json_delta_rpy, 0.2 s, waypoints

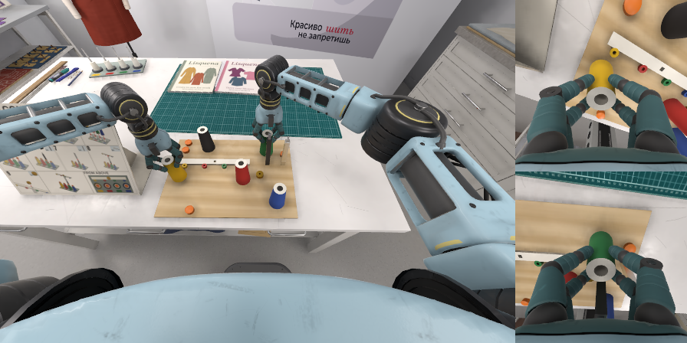R 565 -33 106, 0 0 -100, 7 -100 0, 19, tips 19 -17 130, 19 18 131, -19 17 130, -19 -18 130. L 449 288 105, 0 0 -100, 44 -90 0, 17, tips 19 17 130, 19 -16 130, -19 -19 130, -19 17 131. Base. Head 0 57. Camera 125 2 558, 54 0 -84, 0 -100 0

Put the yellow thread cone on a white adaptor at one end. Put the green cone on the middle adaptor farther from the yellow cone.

{"right": {"position": {"x": -0.6, "y": 0.1, "z": 110.2}, "rotation": {"roll": -0.3, "pitch": -0.1, "yaw": 0.4}, "grip": 0.04, "thumb": {"thumb_x": 0.0, "thumb_y": 8.0, "thumb_z": -3.0}, "index": {"index_x": 0.0, "index_y": -14.0, "index_z": -5.0}, "middle": {"middle_x": 0.0, "middle_y": -14.0, "middle_z": -5.0}, "ring": {"ring_x": 0.0, "ring_y": 15.0, "ring_z": -5.0}}, "left": {"position": {"x": 0.3, "y": -31.2, "z": 91.4}, "grip": 0.03, "thumb": {"thumb_x": -0.5, "thumb_y": -7.0, "thumb_z": -2.5}, "index": {"index_x": 0.0, "index_y": 11.4, "index_z": -4.7}, "middle": {"middle_x": 0.0, "middle_y": 14.0, "middle_z": -5.0}, "ring": {"ring_x": 0.0, "ring_y": -13.7, "ring_z": -5.2}}, "base": {"forward": 0.2, "left": 0.4, "turn_left": 0.0}, "head": {"pan": 0.2, "tilt": -0.1}}
